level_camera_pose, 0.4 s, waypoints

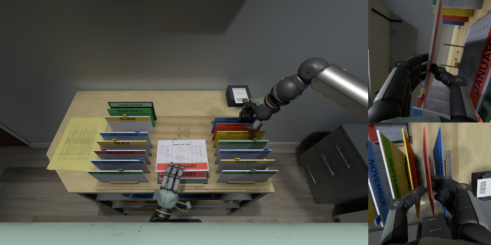R 270 615 434, -29 95 11, 4 -11 99, 17, tips 0 -18 145, 23 16 146, 0 16 146, -23 17 146. L -31 670 245, 28 -18 94, 7 98 16, 0, tips 0 9 143, 23 -6 146, 0 -6 146, -23 -6 146. Base. Head 0 55. Camera 793, 0 82 57, 100 0 0
R568654358471595511504489599017t500500500i500500500m500500500r500500500 L492667311528482594507598516000t500500500i500500500m500500500r500500500 B500500500 E500500

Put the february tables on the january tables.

Rm500501500r500500501 L493673312530480593507598519000t500473483i500517491m500516492r500515492
